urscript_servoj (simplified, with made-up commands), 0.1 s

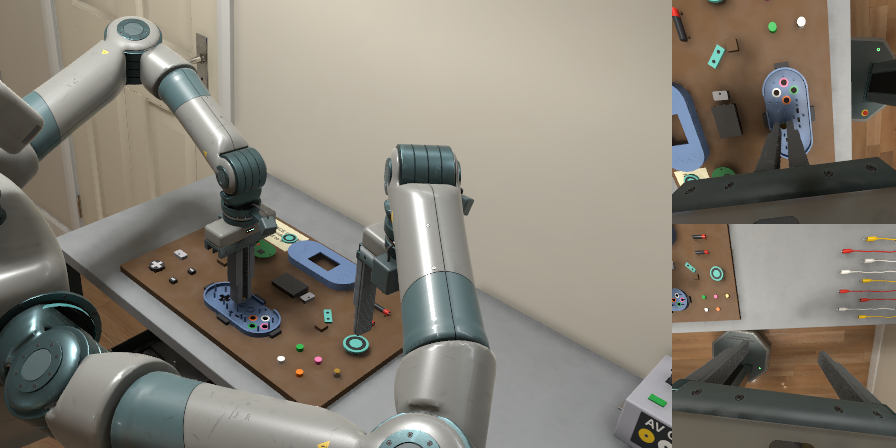R joints 123 66 -91 119 -64 108 -123, 443 -367 278, 0 0 -100, 0 -100 0, 128. L joints 108 30 -114 121 -84 69 8, 492 110 42, 0 0 -100, -98 -18 0, 11. Torso joints 595. Base. Camera -91 -901 945, 52 66 -54, 81 -58 6
right: servoj([2.1422, 1.1451, -1.5918, 2.0750, -1.1086, 1.8830, -2.1400])
right: rq_move(0)
left: servoj([1.8859, 0.5181, -1.9909, 2.1204, -1.4625, 1.2087, 0.1397])
left: rq_move(233)
set_torso([0.595])
set_base([0.000, 0.000, 0.0000])

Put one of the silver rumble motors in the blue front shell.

left: servoj([1.8794, 0.5169, -1.9965, 2.1255, -1.4817, 1.2032, 0.1504])
left: rq_move(237)
set_base([0.000, 0.000, -0.0004])
